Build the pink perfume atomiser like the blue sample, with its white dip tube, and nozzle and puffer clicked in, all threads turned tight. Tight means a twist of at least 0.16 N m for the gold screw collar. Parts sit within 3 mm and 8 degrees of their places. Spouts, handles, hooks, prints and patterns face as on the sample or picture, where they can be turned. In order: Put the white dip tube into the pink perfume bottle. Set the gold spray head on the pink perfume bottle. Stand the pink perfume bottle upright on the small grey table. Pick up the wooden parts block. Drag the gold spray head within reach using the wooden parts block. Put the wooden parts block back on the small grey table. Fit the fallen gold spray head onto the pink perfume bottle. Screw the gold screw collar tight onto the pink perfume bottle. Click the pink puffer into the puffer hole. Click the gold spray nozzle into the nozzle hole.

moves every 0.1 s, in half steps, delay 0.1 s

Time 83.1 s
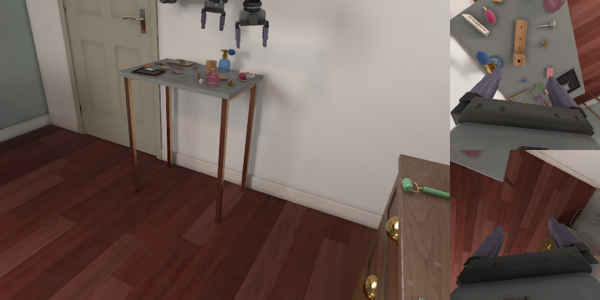C527 R530549574508599510599491508094e443495607 L487550694496599488410491458094e420513754

hold
Le495500494
Le484500485
Le480498478
R493500507496496498460 L503504494500504494500
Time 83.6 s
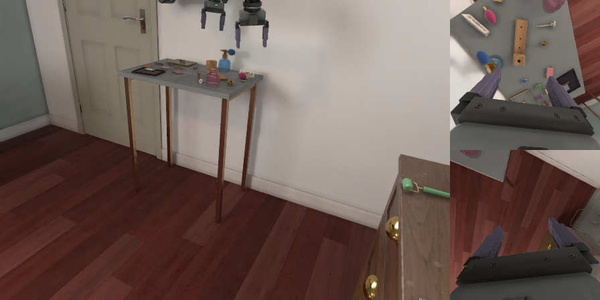C527 R530549574508599510599491508094e443495607 L487550694496599488410491458094e418513752

R478500526489484497460 L511512485502514482500
R460502545479470495460 L517522474504524472500
R448504561471460492500 L524530461502534463500
R440504571469454493460 L529534449495542459500
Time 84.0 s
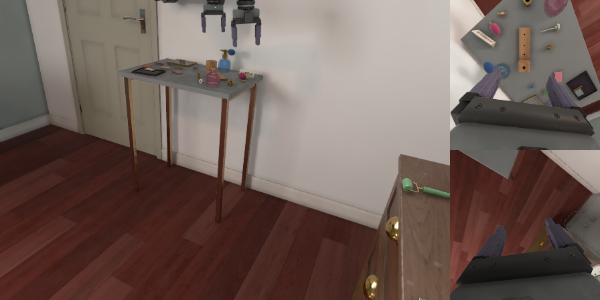C527 R523549581511599499596489525075e435502610 L490553689510599490405507470094e421512758

R439506575471450494466 L527538443488548463500
R515500492506508500500 L506498503500500500500
hold
L509498498499500499500
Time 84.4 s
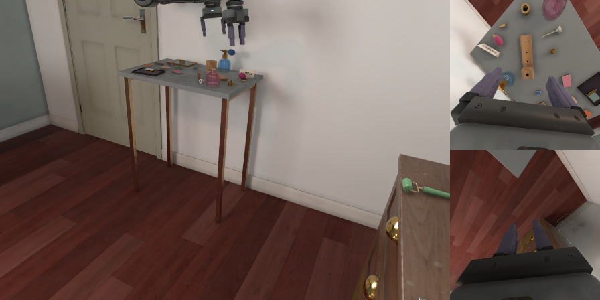C527 R519549585514599492593490536034e422510611 L491556686516598488403514478094e428511764

hold
R497504503
hold
L503500500
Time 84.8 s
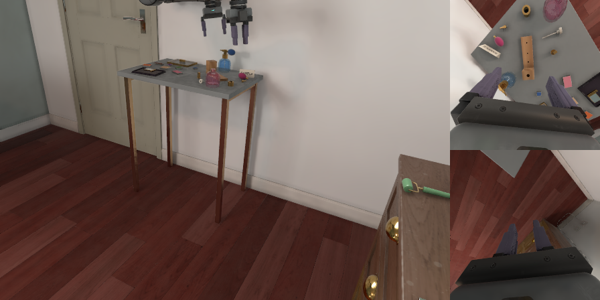C527 R520549586513599493593490535034e425508612 L491555686517598487403514478094e427511764

hold
hold
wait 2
B500495504
B499487511
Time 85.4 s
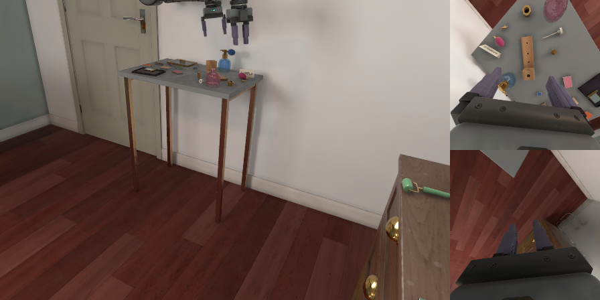C527 R520549586513599493593490535034e426508612 L492556686517598487403514478094e427511764

B499476519
B499466526
B499458533
B499451540
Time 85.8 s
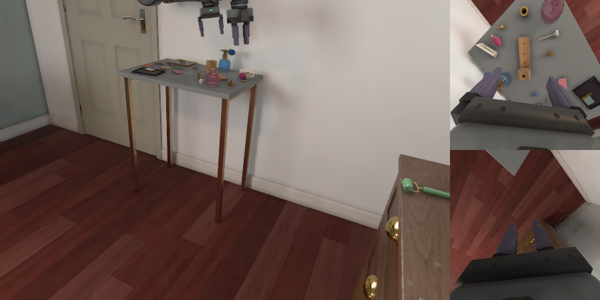C527 R521549584514599494591490540034e425508604 L487555683518598488405514473094e418511756

B499444545
B499439548
B499436551
B499435552
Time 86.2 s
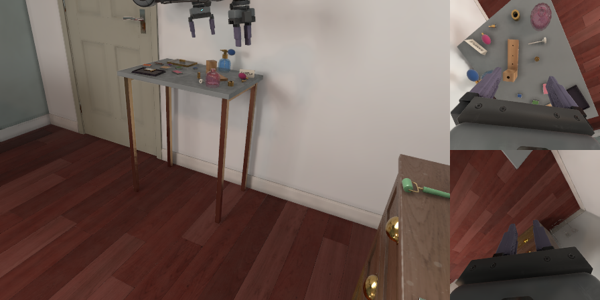C527 R522549578514599496585490552034e425508586 L475555672519598491409514460094e397511735

B499434552
B499436551
B499439549
B499444545
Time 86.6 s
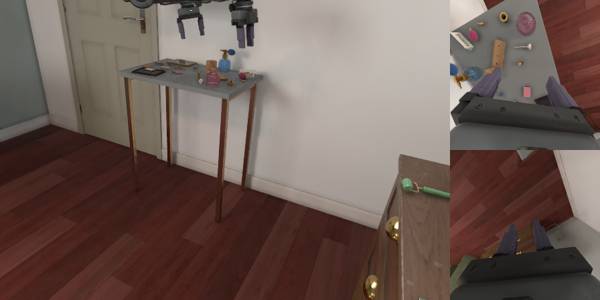C527 R525549571515599498575490565034e428508564 L464556656520598494417514446094e376511707

B499450541
B499457535
B499465528
B499474520
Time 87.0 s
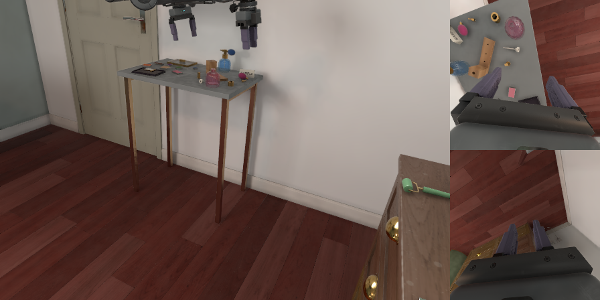C527 R528549567515599500566490574034e433508547 L457556643521598496425514436094e363511683

B499484513
hold
hold
hold
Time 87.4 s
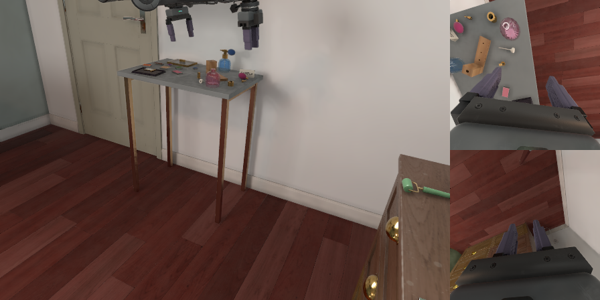C527 R529549566515599501563490577034e435508541 L455556639521598497427514433094e360511674

hold
hold
hold
hold
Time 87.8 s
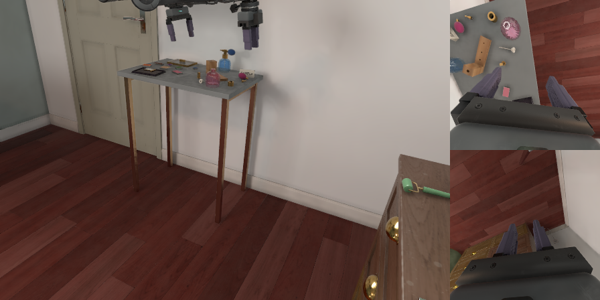C527 R529549566515599501563490577034e435508542 L455556639521598498427514433094e360511674

hold
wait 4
R497502506495478494540 L503504500506524500460
R492504512488454487540 L507510502511548501460
R489506518482438481540 L510514502517566501460
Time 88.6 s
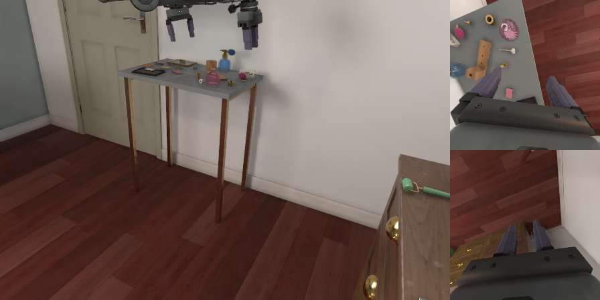C527 R529550567518598500553490584034e434509541 L455556639521598498419516443094e360511674

R488506522481426476540 L513514502520578501500
R489506524481422476540 L514514503520584501500
R488506525478422476527 L511516503520584501500
R488506525477422475500 L511516503520584501500
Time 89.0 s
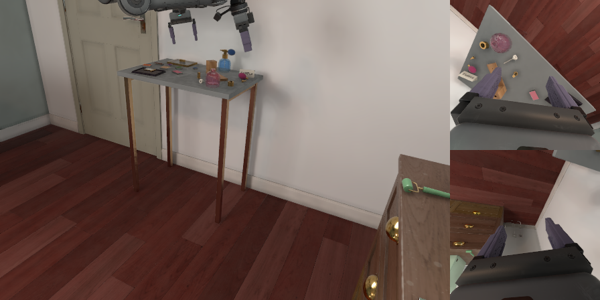C527 R526551572535594500499500600089e427512534 L458560640520598500402520502094e362513671

R486506526476422476500 L514514503518584502460
R486504526473424476500 L511516501520582504460
R488504525473424476500 L513516502520582504473
R487504528473424476500 L513516505518584505500
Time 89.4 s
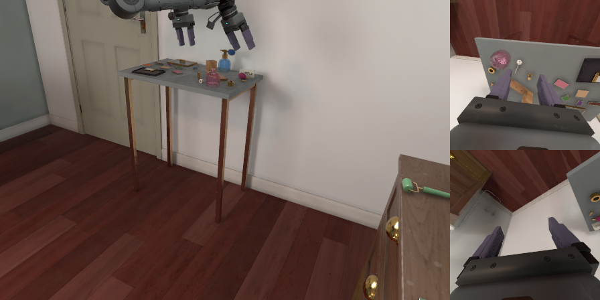C527 R523552578550586508445525580094e425512520 L460563640519598503423512563051e365514670

R485506528473424476500 L513516502517584504500
R483506526471424475500 L513516502518584505500
R483506529472426472500 L514516503518584505500
R483504529472428472500 L514516501517584506500
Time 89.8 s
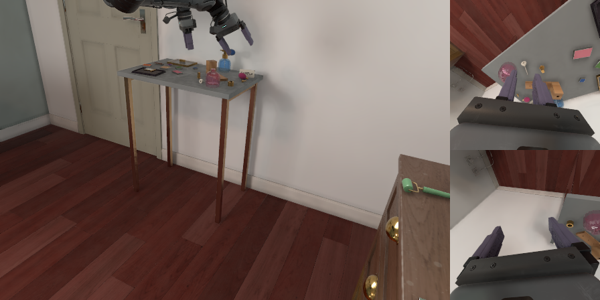C527 R520553584558579521419552529094e431505504 L463567641518598505478499597034e370515670

R482504530470428470500 L511516503517584506500e534508493
R482506530472426469500 L511514503517584506500e537506496
R482506530472426469500 L513514502518584508500
R480506529473428468500 L511516501517582509500
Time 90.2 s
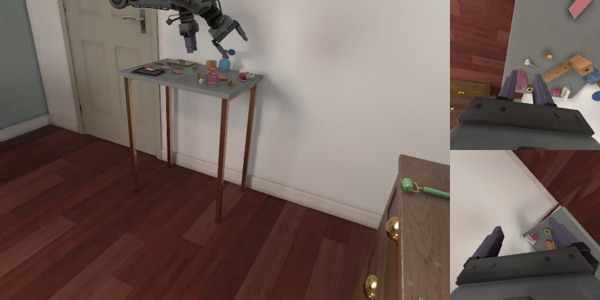C527 R515555591559572538434569471094e438496495 L466570642517598507542486590034e378516670

R479506530475428463500 L513516502517582509500
R477506529476430462500 L513516502515584508500
R477506532478430464500 L514516503514584509500
R476506533479430462500 L513516505515584511500e535496514
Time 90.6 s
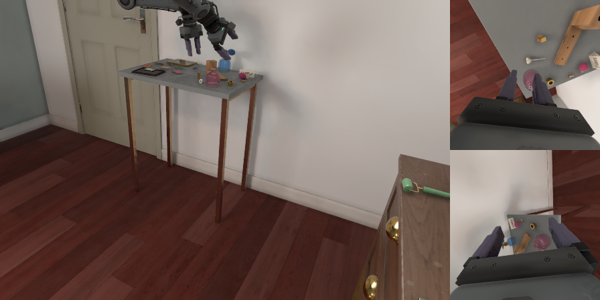C527 R511556597552565555482572433094e443490491 L469574642516598509588482544034e387517673

R476506530481430458500 L513516502515584511500e530494518
R475506529485432457500 L510518502515584511500e530494521
R474506531488432457500 L513516502512584510500e532494520
R474506531488432457500 L513516502512584510500e532492520
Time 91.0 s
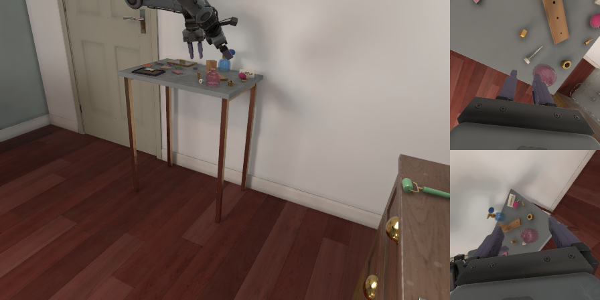C527 R505557604538559571541558430094e448486492 L472578643514598511597489479034e394515677

R472506531491432457500 L513514502512582510500e539488524
R472506531496434455500 L510512502511564509500
R473506530502436455500 L507508502507544505500
R470506530506436454500 L501504501503522503500
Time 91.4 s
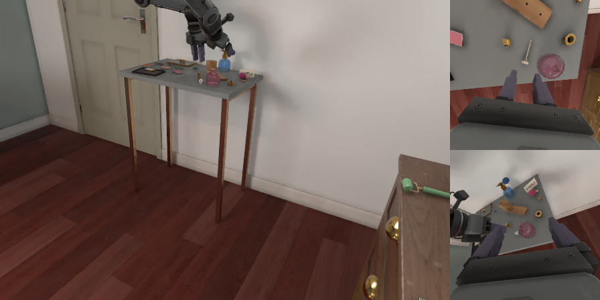C527 R499559611518553583587531461094e455482496 L474581643513598512572499431034e403513682

R470506530508440455500
R475506523506452465500
R484504515503468476500 L500500500500500500500
R493502507502484487500
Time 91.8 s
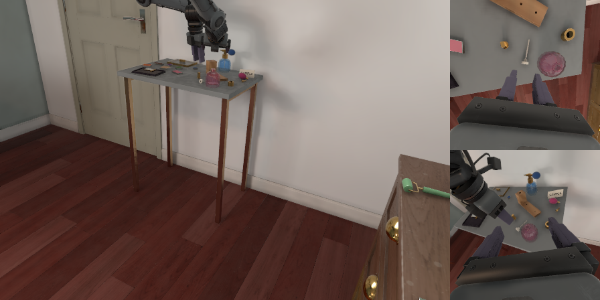C527 R493560617497547588600503501094e461479504 L474581643513598512568500427034e405512683

R496502501500494497500
hold
hold
L500502500
R501510499e503508500 L500510500e499510499
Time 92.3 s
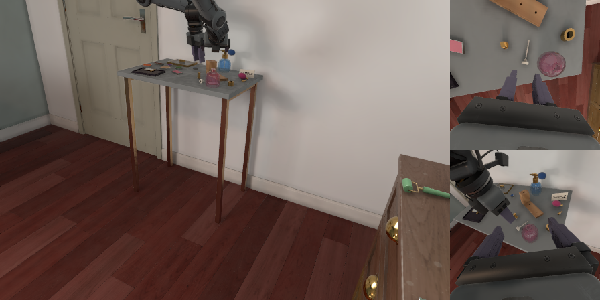C527 R492560618495547588600500506094e462479506 L474581643513598512568500427034e405512683

R500526500e503524500 L500524500e497528497
R499540501e500538500 L500540500e500538500
R500548500e498546504 L500550500e502538509
R501550499e498546504 L500550500e504536510
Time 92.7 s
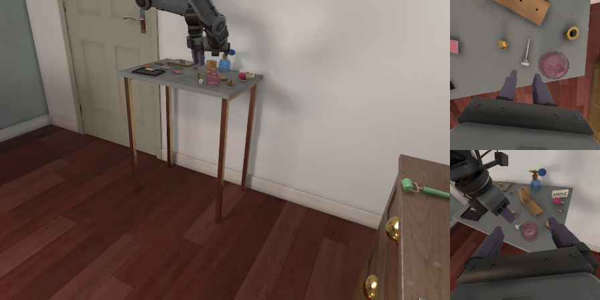C527 R492566618495547588600500506094e462484507 L474586643513598512568500427034e405517684

R500542500e499542501 L500542500e501538504
R499532501e500536497 L499532499e497542494
R500518500e502524493 L499518499e495538486
L501506499e496520490
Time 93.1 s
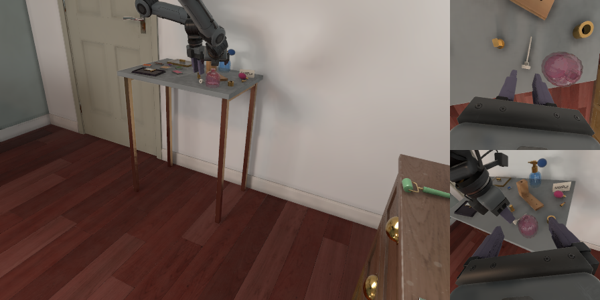C527 R493575618495547588600500506094e462493507 L474596643513598512568500427034e405525684

Le500502497
hold
hold
hold
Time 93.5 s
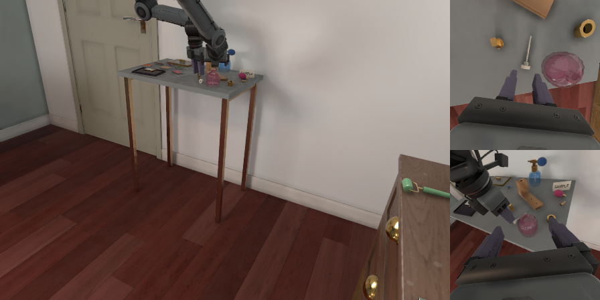C527 R493576618495547588600500506094e462494506 L474597643513598512568500427034e405528683

hold
hold
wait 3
L500516500
L501534501
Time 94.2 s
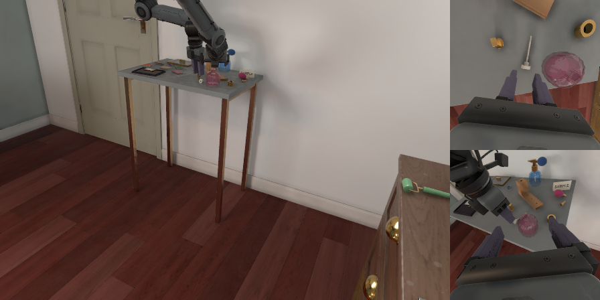C527 R493576617495547588600500506094e462494506 L474598643513598512568500427034e405527684

L503540503
L503536503
L503528500
L500518500
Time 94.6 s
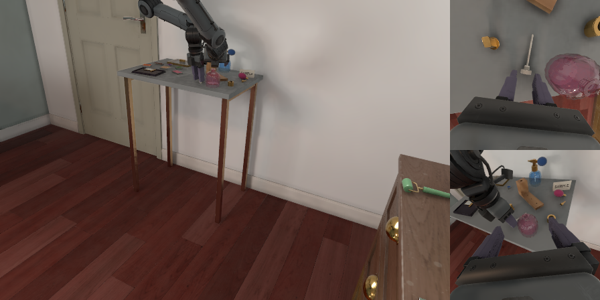C527 R493576618495547588600500506094e462494506 L475606644513598512568500427034e408525689

L500508500
hold
hold
L500500500500500500481
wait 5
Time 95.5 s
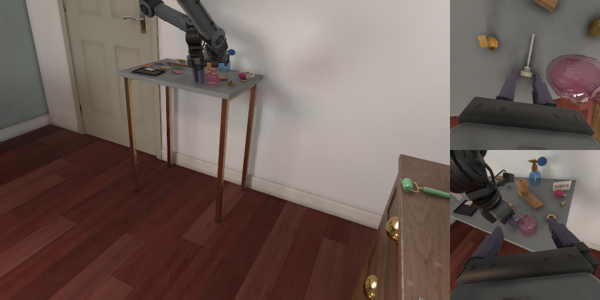C527 R493576618495547588600500506094e462494506 L475607644513598512568500427034e409524689

hold
hold
hold
hold
L500500500500500500493
L500500500500500500504
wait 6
L499478499
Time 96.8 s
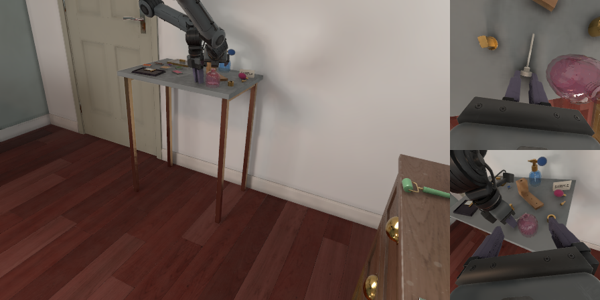C527 R493576618495547588600500506094e462494506 L475607644513598512568500427021e409524689

L500458497499498499500
L504450499492484491500
L506448497485468484500
L509450498479454474500
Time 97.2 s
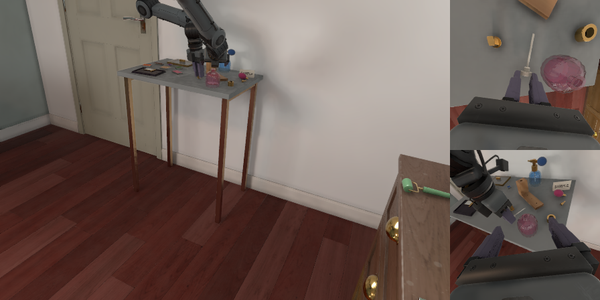C527 R493576617495547588600500506094e462494506 L476598643517598509574493433021e405526689

L512454495473446465500
L513454496472442463500
L513454496468440465500
L513454494463442466500
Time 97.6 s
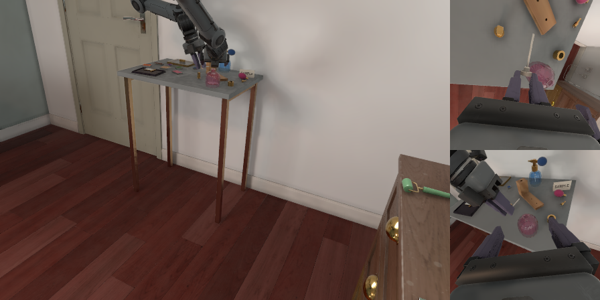C527 R493576618495547588600500506094e462494506 L478587642539592501589463472021e396521701

L512454495459446467500
L510454496455448468500
L511454498450450469500
L514452498449452471500
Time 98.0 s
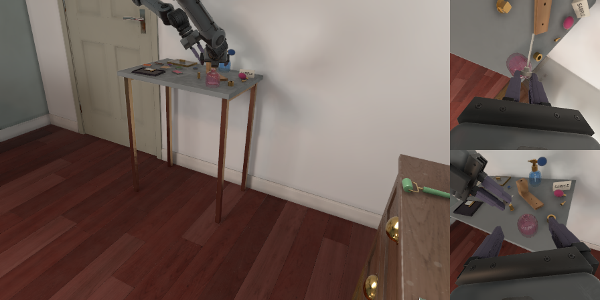C527 R493576618495547588600500506094e462494506 L480577641561579493578442525021e390514711

L514452495449452471500
L517454492445456472500
L520460490439462475500
L529466487436468477500
